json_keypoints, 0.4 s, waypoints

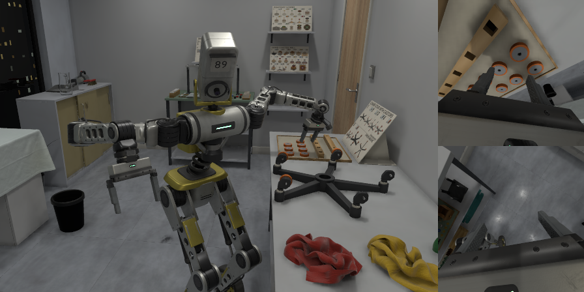R 317 -470 183, 38 0 -93, 0 -100 0, 110. L 25 657 93, -34 -6 -94, -19 -97 13, 68. Base. Camera 1140 -818 634, -75 58 -31, 61 79 0
{"right": {"points": [271.9, -470.0, 294.1, 317.2, -404.9, 183.0, 316.9, -534.9, 182.8]}, "left": {"points": [65.1, 663.3, 205.7, 16.3, 614.0, 98.4, 33.4, 699.4, 87.3]}, "base": [0.0, 0.0, 0.000]}

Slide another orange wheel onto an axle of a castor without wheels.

{"right": {"points": [272.0, -469.8, 294.0, 317.2, -404.8, 182.9, 316.9, -534.8, 182.7]}, "left": {"points": [-1.9, 742.7, 169.0, -62.4, 698.9, 65.3, -62.3, 786.7, 65.4]}}
